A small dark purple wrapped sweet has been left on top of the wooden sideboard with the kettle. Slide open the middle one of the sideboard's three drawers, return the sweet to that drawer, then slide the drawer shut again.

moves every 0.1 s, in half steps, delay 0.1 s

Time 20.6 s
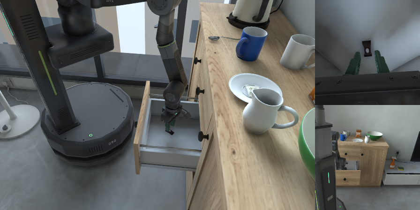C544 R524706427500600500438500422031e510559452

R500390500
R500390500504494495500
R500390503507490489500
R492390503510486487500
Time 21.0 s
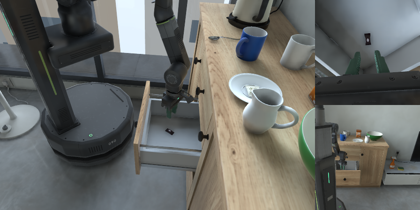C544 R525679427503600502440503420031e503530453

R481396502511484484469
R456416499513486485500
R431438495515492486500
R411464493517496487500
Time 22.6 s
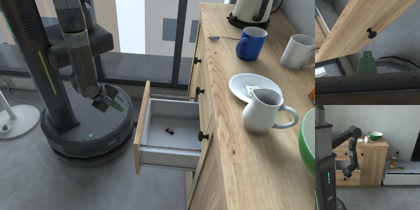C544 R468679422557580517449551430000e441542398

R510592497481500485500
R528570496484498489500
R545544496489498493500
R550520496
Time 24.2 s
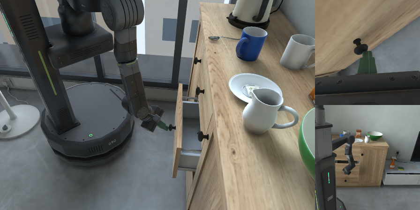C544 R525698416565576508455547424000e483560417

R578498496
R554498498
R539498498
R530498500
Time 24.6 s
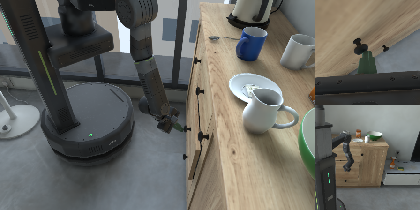C544 R539698415565576508455547424000e490561422

R527498499
R518498501
hold
hold
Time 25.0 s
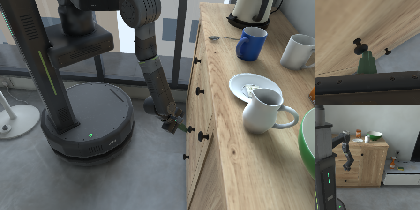C544 R543698415565576508455547424000e491561424

hold
R481496502
R454490506499500498540
R426474506500500500540
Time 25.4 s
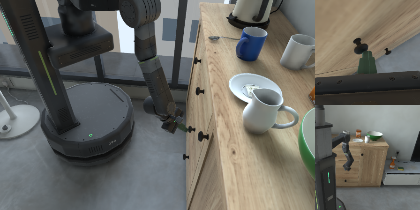C544 R542698415565575508455547424000e490561423

R416454507500500500540
R419440507500500500540
R428436508500498500540
R446446506500498500540
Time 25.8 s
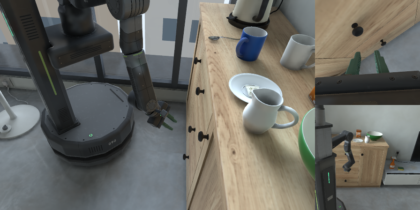C544 R525689416565575507455547424040e481551416

R462462504
R481482502
R494494502
hold
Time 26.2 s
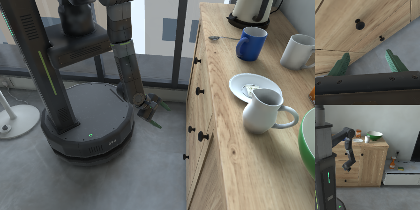C544 R516681417565575508455547424080e475542414

hold
hold
hold
R501500502
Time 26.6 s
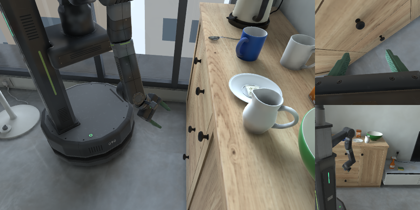C544 R516681417565575508455547424080e475542414

hold
hold
hold
hold
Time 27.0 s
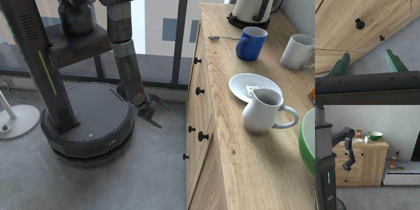C544 R516681417565575508455547424080e475542414

done
